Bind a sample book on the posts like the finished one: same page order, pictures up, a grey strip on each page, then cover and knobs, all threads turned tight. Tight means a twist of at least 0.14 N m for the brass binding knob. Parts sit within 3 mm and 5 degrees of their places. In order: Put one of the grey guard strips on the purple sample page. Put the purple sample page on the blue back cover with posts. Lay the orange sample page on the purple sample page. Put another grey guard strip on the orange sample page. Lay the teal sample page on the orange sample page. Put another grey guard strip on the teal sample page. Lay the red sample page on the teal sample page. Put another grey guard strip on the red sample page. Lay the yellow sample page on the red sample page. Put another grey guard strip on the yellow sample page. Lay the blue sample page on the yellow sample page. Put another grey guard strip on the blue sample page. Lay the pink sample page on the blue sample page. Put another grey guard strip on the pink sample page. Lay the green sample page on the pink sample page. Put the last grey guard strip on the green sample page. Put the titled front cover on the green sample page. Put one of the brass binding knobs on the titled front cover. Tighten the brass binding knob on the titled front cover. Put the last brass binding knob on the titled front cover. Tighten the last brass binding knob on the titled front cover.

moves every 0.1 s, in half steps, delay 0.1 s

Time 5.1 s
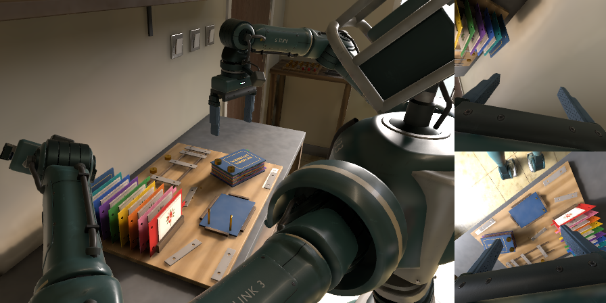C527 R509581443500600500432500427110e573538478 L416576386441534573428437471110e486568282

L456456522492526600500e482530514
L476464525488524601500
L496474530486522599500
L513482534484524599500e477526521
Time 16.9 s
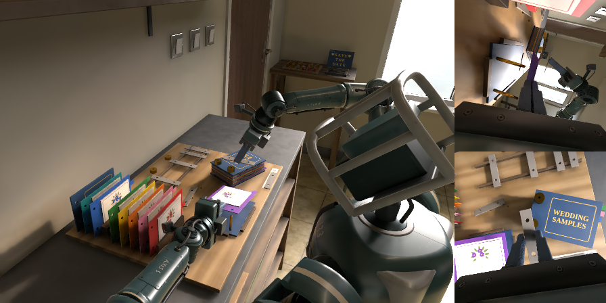C527 R517627483461591515536500593021e612571483 L502634433533522592508402520001e467607311

hold
L498508502500498500500
L498516502502498500500
L498520502
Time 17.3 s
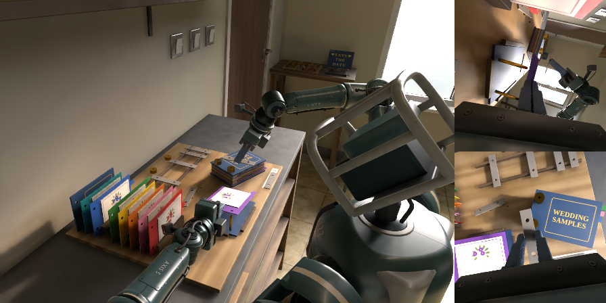C527 R517627483461591515536500593021e612571483 L502636433532521592508402520001e467609311

L498520502502498502500
L500520502
L502518500
L500514500
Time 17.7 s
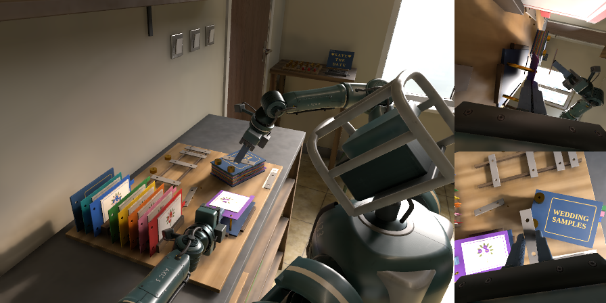C527 R517627483461591515536500593021e612571483 L502640433531521593509402519001e466612311

L500510500
hold
hold
hold
R499488494 L500500500500500500540
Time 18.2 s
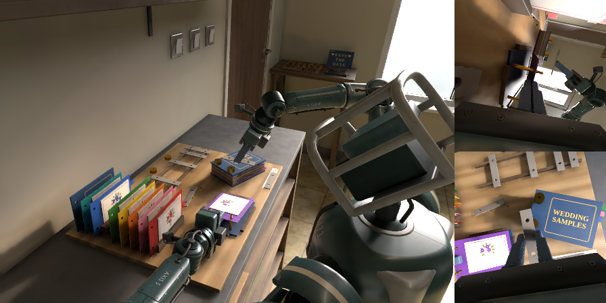C527 R517627483461591515536500593021e612571483 L502642433531521593509402519001e466614311

R495476481 L500500500500500500540
R487484450 L500500500500500500540
R481504423 L498500498
R477514408 L496498487
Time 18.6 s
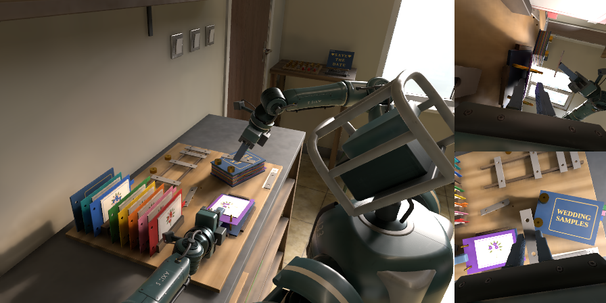C527 R515624476461591515537500593021e608568480 L502642433531521593509402519030e466614311

R475514404e457470460 L492494475
R475514406 L489492466
R475514404 L486490460502502500469
R475514404 L477488448505502507500
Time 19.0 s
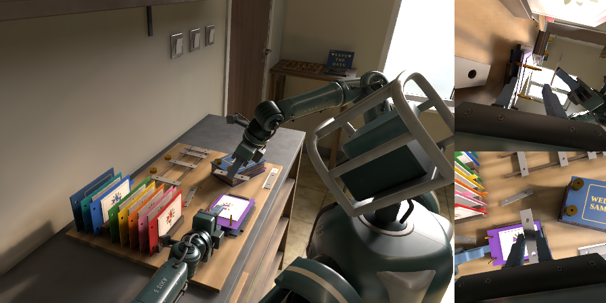C527 R510626458461591516537499593021e601563473 L500641428531521593509402519047e469614305

R477514408 L471486435510502516500
R478514412 L469484433515504524500
R481516423 L470486439516506531500
R487522452e473492466 L467488445518508531500
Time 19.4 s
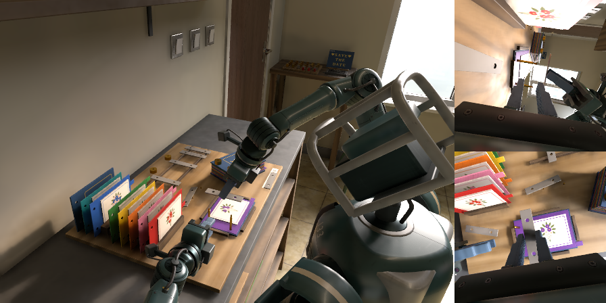C527 R504630435461591516537499593021e587559460 L494638413530517594523403511016e482622286

R495524481 L467486445520508531500
R499516496 L467486445520506533500
L469486445520506533500
L467486447518506531500e542536474
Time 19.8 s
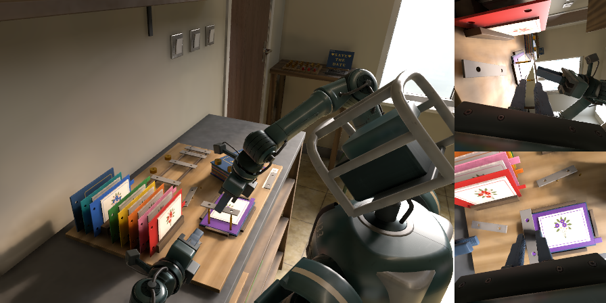C527 R503634431461591515536500593021e585559458 L487635401531512594546411496016e493629277

L467488449518506531500e537538481
L465492461520506533500
L462496472520504533500
L455500488518504531500
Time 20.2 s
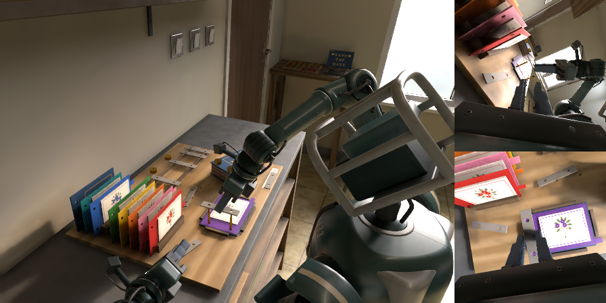C527 R503634431461591515536500593021e585558458 L481633392533508594563424484016e498634274

L454506499518504531500e474486514
L450508513518502533500e463468519
L446512523518500533500e454458528
L446514527518502533500e449452533
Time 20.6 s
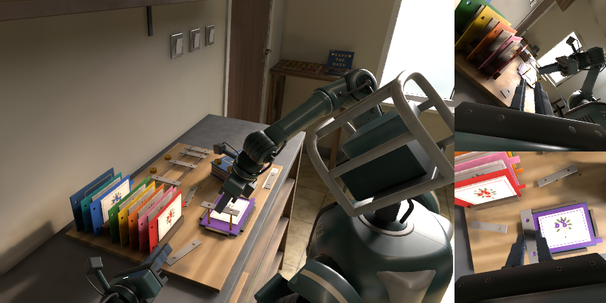C527 R503634431461591516536500593021e585559458 L470634391534503594579445473016e493632277

L445514529518502533500
L445512529518500533500
L445512529517500535500
Re500500498 L445512529519500535500e456482550
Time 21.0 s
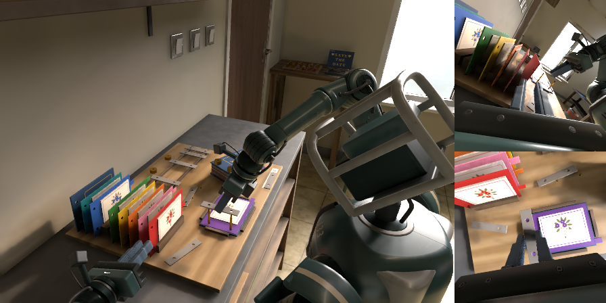C527 R503634431461591516536500593021e585558458 L457637397535500594590473466016e480620288

L450514527518500531500
L461512521513500524500
L472504514510500518500
L487502508505500509500
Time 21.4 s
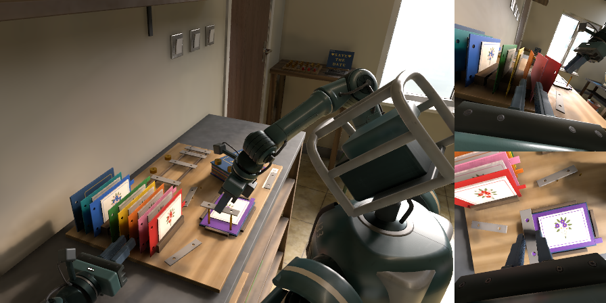C527 R503634431461591516536500593021e585558458 L447639402536497593593497464016e473619297

hold
L500500500
hold
R500502500
R502508500 L503500508
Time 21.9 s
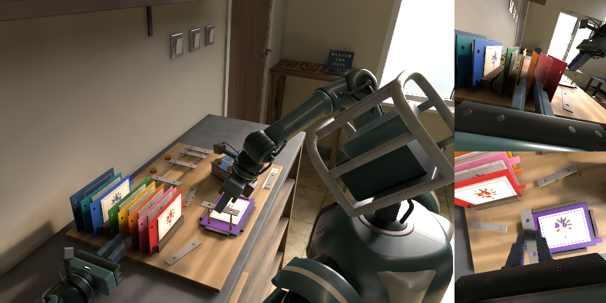C527 R503634431461591515536500593021e585558458 L446639403536497593593500464016e473619298

R502516500500498500500 L508500517500498502500
R500518502 L512498528
R500516500 L514498532502498502500
R500514500 L514498530
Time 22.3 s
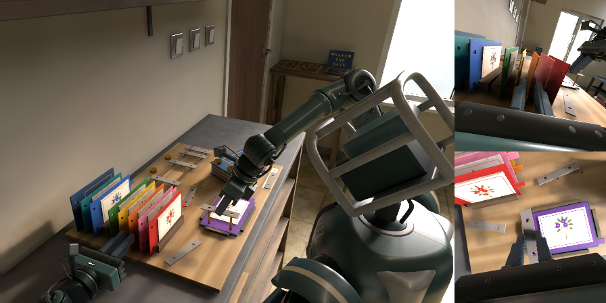C527 R503636431461591515536500593021e584559458 L447639407536497593593500464016e472619299

R500510500 L509498521500498502500
L505498511
hold
R500500500
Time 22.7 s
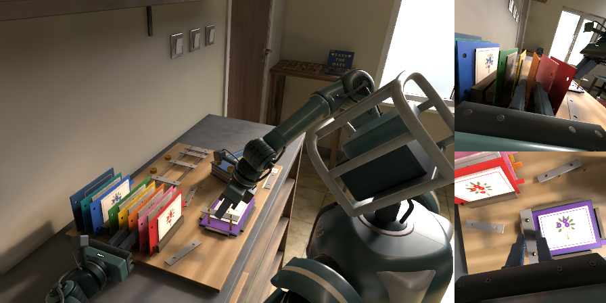C527 R503639431461591515536500593021e583559458 L449639411535497594594502465016e471618301

L500500500500500500484
hold
hold
hold
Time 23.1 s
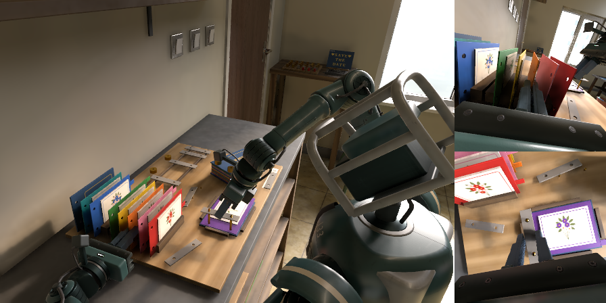C527 R503639431461591515536500593021e583559458 L449639411535497594594502465001e471618301

hold
hold
R500512500
R502524500
R502534500
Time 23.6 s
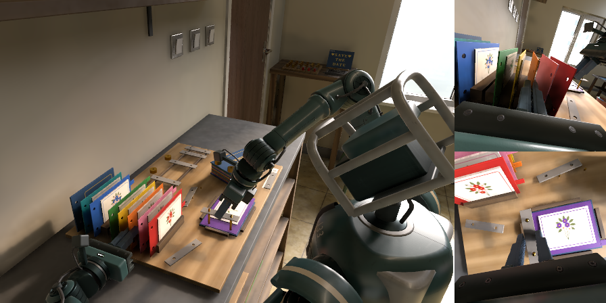C527 R503640431461591515536500593021e583560458 L449639411535497594594502465001e471618301

R500538500 L500498500
R500534500 L500482500
R500526500 L500458500
R500514498 L500428500
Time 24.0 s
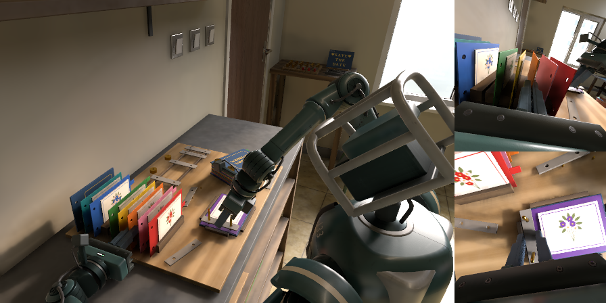C527 R503648431461591515536500593021e580561457 L449636411535497594594502465001e471618300

R500504500500500500510 L500404500
R502502500500500500505 L500396500
R500504498 L502398500498500498500e505476497
L514420498494500487500e507478493
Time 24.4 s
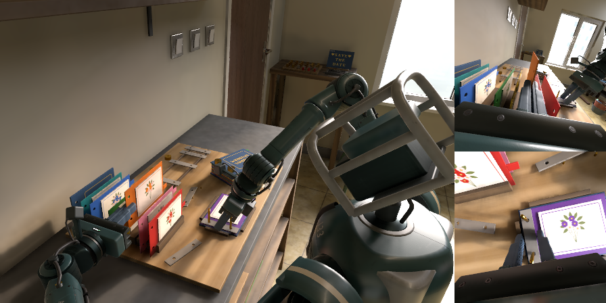C527 R503648431461591515536500593025e579561457 L449616412534497594594501466001e473614298

R500500498 L529446498489498476500
R500482498 L535480499486498470500
R498460500500500500505 L536504499484498467500
R499430510 L539516497482498467500
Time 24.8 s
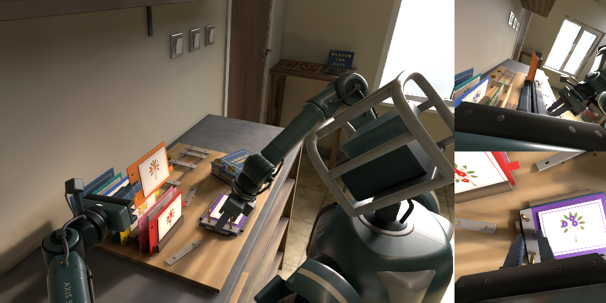C527 R503646431461591515536500593026e581560457 L455606412533499594593482467001e475613295

R499418524 L539518497482498467500
R498446558500500502500 L539518497484498467500
R495484592501500504500 L539516497484498467500
R495504608 L538516499482498467500
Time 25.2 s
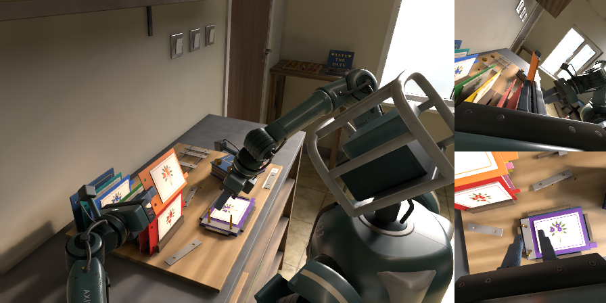C527 R503633440460590515536500593030e589561465 L464610411531502595585455473001e478616291

R494506610502500502500 L538518499482498467500
R491508608501500504500e524528544 L539518497482498467500
R483508607501500504500 L539516497482498467500
R467508600503500505500 L539516497482498467500
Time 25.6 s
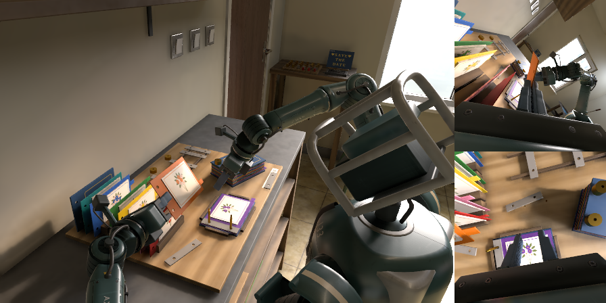C527 R501635464457589516536500593030e594568476 L472614411531507595572433482001e480618288

R451508592503502505500 L538516499484498467500
R427510572503502507500 L539516497484498467500
R408510549 L539518497482498467500
R395508525501500504500 L539518497482498467500
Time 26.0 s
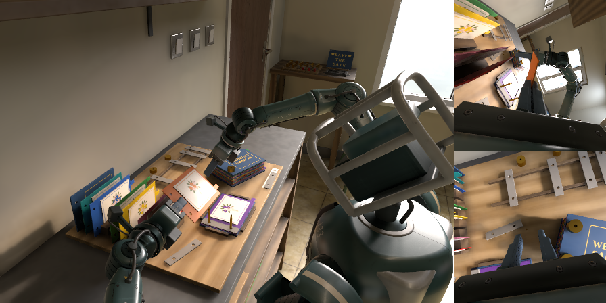C527 R488637483455587518536500593030e584577479 L481617411531511594553415492001e482620286

R390508507501500506500 L540518502482498467500
R389508498503500507500 L544524518482496467500
R396508495503500507500 L545530537482496469500
R422518493 L546538557482494471500
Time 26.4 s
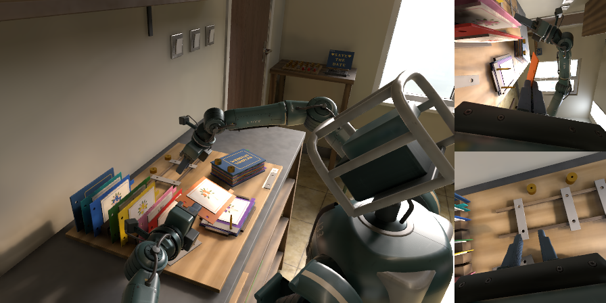C527 R465639485452586519536500593030e564588471 L490622413532515594530405505001e479618289

R456526494 L546542573484494473500
R482518497 L544542577485494478500
L537540568488496482500
R498498498 L522538544493496491500
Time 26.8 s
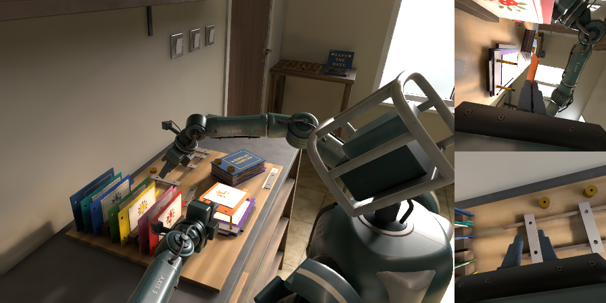C527 R457643485451585519536500593030e558593468 L499630427532519593513402516001e471610302

L508534517
L501518504500500500500
L500506500
hold
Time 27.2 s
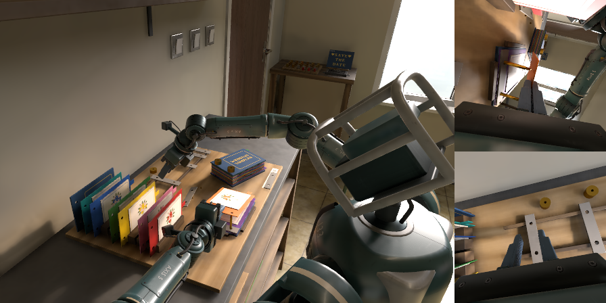C527 R457643485451585519536500593030e558593468 L502637433531521593509402519001e467610311

hold
R504514503498502498500 L498504502
R505528505497502495500 L498508502
R503532505 L498514502
